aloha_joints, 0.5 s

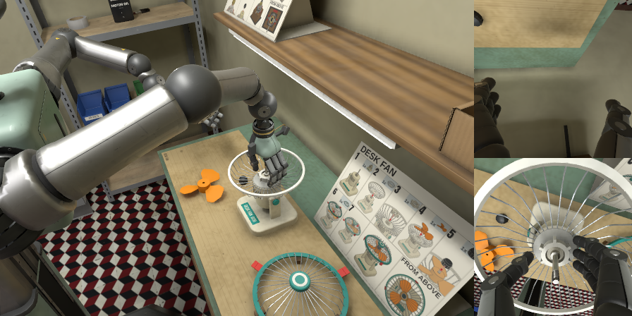R joints 107 -4 -128 64 -59 32 -129, 620 6 196, -1 1 -100, 35 -94 -1, 64, tips 0 -41 145, 23 40 147, 0 40 147, -23 40 146. L joints 111 80 -124 129 -40 -44 29, 572 377 255, 76 11 -64, -3 99 13, 126, tips 0 92 134, 23 -91 135, 0 -90 136, -23 -90 136. Torso joints 803. Base. Camera 310 -695 850, 24 75 -61, 92 -37 -10
[1.934, 1.390, -2.163, 2.246, -0.694, -0.765, 0.499, 1.00, 0.000, 0.092, 0.134, 0.023, -0.091, 0.135, 0.000, -0.090, 0.136, -0.023, -0.090, 0.136, 1.868, -0.075, -2.242, 1.123, -1.033, 0.565, -2.244, 0.51, 0.000, -0.041, 0.145, 0.023, 0.040, 0.147, 0.000, 0.040, 0.147, -0.023, 0.040, 0.146, 0.803, 0.000, 0.000, 0.000]

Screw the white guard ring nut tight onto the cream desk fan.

[1.934, 1.390, -2.163, 2.247, -0.693, -0.766, 0.498, 1.00, 0.000, 0.092, 0.134, 0.023, -0.091, 0.135, 0.000, -0.090, 0.136, -0.023, -0.091, 0.135, 1.868, -0.078, -2.242, 1.120, -1.034, 0.567, -2.241, 0.31, 0.000, -0.030, 0.145, 0.023, 0.030, 0.147, 0.000, 0.029, 0.147, -0.023, 0.029, 0.147, 0.803, 0.000, 0.000, 0.000]
